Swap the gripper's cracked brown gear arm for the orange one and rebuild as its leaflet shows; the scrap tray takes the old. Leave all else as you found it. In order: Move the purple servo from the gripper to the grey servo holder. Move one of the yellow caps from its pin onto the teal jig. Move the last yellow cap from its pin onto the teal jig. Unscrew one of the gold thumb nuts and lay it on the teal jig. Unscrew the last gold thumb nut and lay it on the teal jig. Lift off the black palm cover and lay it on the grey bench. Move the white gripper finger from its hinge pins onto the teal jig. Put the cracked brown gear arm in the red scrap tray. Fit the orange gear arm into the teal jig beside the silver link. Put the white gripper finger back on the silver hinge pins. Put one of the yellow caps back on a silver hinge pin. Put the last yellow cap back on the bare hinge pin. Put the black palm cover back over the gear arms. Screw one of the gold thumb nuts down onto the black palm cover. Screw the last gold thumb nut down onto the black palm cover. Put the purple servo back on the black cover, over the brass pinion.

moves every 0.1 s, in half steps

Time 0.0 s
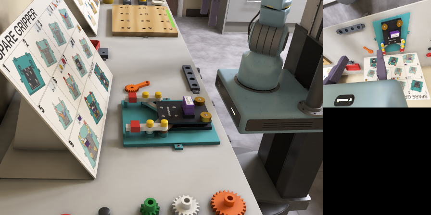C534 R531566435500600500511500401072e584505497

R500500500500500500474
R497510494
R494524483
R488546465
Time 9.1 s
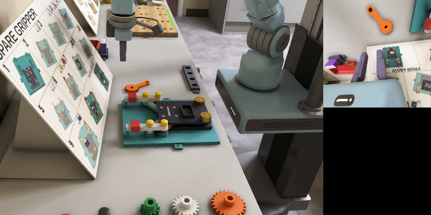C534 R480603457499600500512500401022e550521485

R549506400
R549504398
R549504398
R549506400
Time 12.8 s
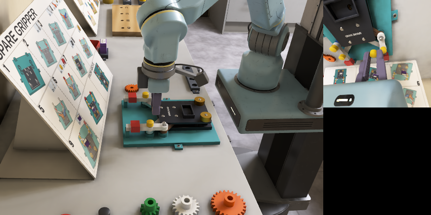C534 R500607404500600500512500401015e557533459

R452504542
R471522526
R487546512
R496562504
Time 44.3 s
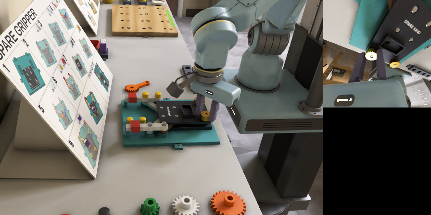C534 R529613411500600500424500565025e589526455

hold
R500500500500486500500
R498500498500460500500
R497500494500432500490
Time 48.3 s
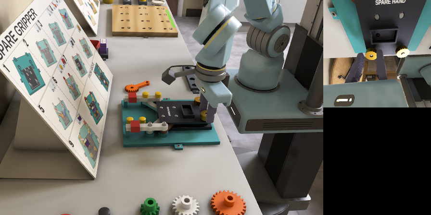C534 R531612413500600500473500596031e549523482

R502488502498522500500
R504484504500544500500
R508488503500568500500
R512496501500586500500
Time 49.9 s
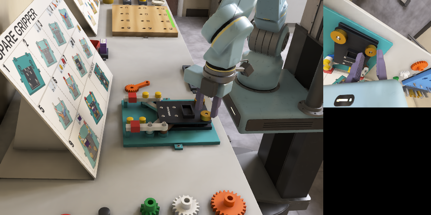C534 R534610407500600500575500434031e567520471

R491502493502592500500
R493506495500578500500
R494514499500554500500
R496516500500532500486
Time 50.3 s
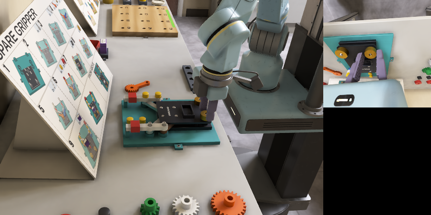C534 R533611406500600500528500404031e570521467

R496508502
R498502504
hold
R502500500500486500500
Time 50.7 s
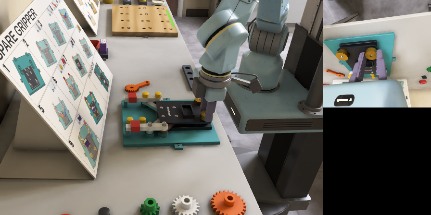C534 R532612406500600500522500402025e570521466

R504500502500462500500
R506500503500436500500
R507500505500412500500
R507500507500400500500
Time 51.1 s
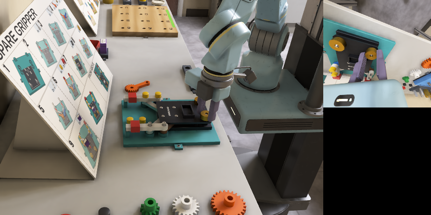C534 R534612407500600500562500422025e568521469

R505500509500396500500
R503500510500396500500
R501500510500396500500
R499500510500396500500
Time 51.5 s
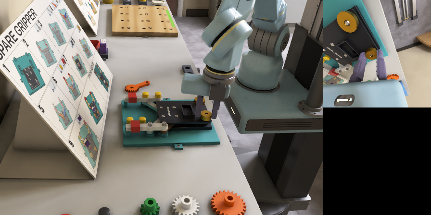C534 R535612409499600500600501498025e563520473

R497500510500396500500
R495500511500396500500
R493500509500396500500
R491500507500396500500
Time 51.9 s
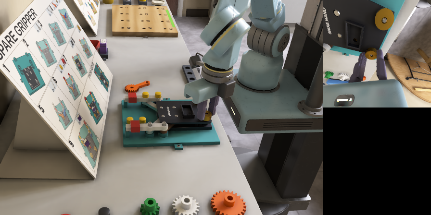C534 R534612412499600500572501569025e558520478

R489500505500396500500
R488500503500396500500
R488500501500396500500
R488500499500408498500
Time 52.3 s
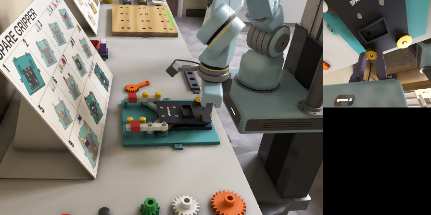C534 R532612412499600500512500599025e551521481

R490500499500426498500
R494496499498450500500
R496492498498478500500
R498490498
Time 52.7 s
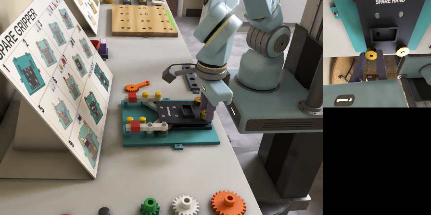C534 R531611412500600499472501596025e548523483

hold
hold
hold
R500484500
R500468504500508500500
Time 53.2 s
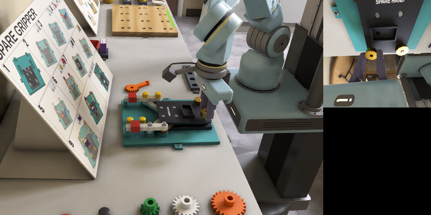C534 R531610412500600499472501596025e548522483

R502466518500534500500
R504476532500562500500
R505486544502586500500
R506494550502600500500
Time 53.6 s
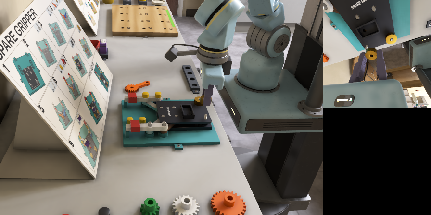C534 R532604419500600499515501599025e555517488

R506500552500604500500
R508500549500604500500
R505500546500604500500
R503502544502602500500
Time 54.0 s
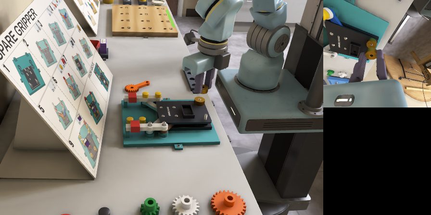C534 R533604429500600499580501560025e564511493

R500512538502588500500
R499528526500564502500
R500552514500538500500
R501566506
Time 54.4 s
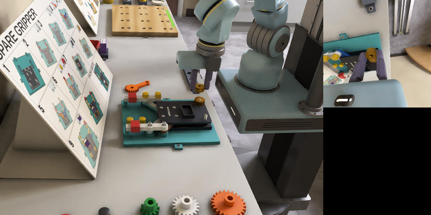C534 R533610435499600499599501513025e566511493

R500556500
R500534500
R500514500500500502500
R500506500
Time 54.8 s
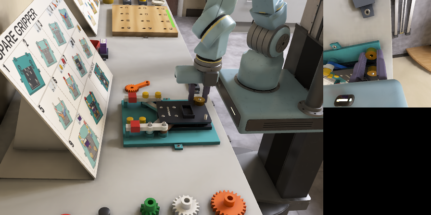C534 R533619436499600500599501513025e562513489

hold
hold
R500500500500500500510
R500500500500500500507
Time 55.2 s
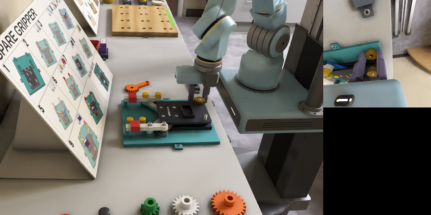C534 R533619436499600500599501512029e562513489

hold
hold
R500496500
R502486500
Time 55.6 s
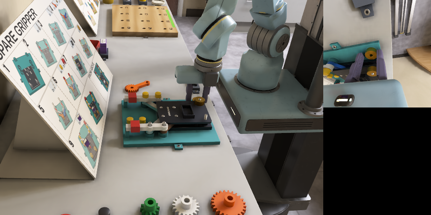C534 R533619436499600500599501513032e562513489

R504472500
R502454500
R500444500500506500500
R499452494500534500500
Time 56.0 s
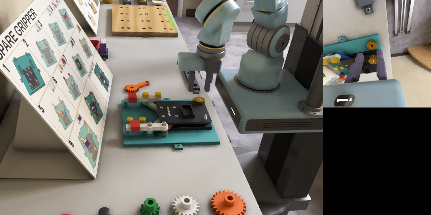C534 R533609435499600500600501507032e566511493

R499468488500564500500
R498484482500586498500
R496492482500598498500
R494500483500602500500
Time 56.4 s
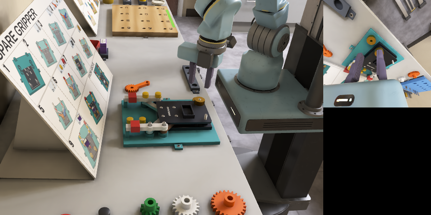C534 R533605432500600500588500453032e569510491

R492502483500604500500
R490502485500604500500
R488502487502604500500e511506473
R489502489500604500500
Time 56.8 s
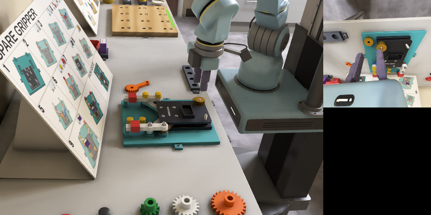C534 R531606429500600500520501402032e571511486

R489502489500604500500
R487502495500604500500
R487504495500604500500
R488502497500604500500
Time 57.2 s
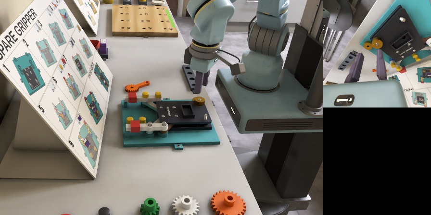C534 R528606428500600500445500417032e573513481

R490502499500602500500
R494502503500602500500
R494502503500602500500
R496502504500604500500
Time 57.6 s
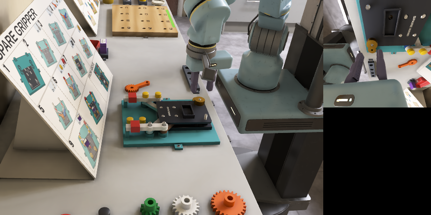C534 R527607428500600500405500470032e575513478

R498502504500604500500
R500502504500604500500
R502502502500600500500
R504502502498584500500
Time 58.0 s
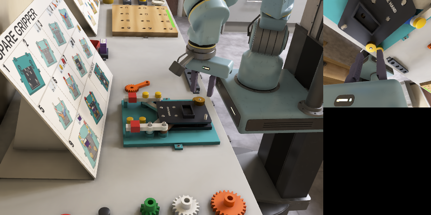C534 R527607429500600500411500545032e579514475

R504502502498564500500
R500500502500536500500
R500500500
hold
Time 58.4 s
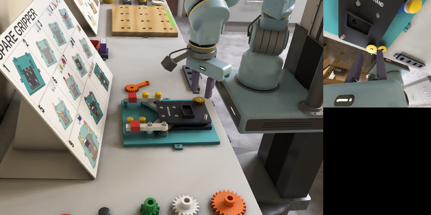C534 R527607429500600500429501570032e581514474

hold
R500512500
R500524502500500502500
R500530502
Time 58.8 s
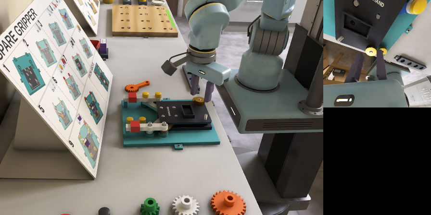C534 R527610429500600500428500570032e581515473

R502526502500500500485
R502516498
R502506498
hold
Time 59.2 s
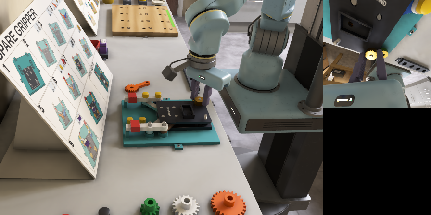C534 R528613429500600500428500570025e580516471

hold
hold
R498504498500474502500
R495504494500444502500
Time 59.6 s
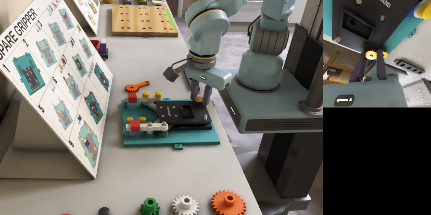C534 R527613429499600499424500565025e580516471

R495504493502418500500
R497504490502402500500
R499504488500394500500
R501504488500390500500
